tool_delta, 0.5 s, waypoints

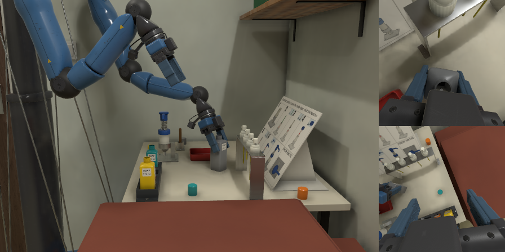R -37 86 1027, 49 87 -8, -16 0 -99, 94. L 120 373 1289, 37 87 -33, -67 0 -74, 52. Base. Camera 466, 0 22 98, 100 1 0

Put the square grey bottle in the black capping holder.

R500500500 L515500474500500501495 B500500500
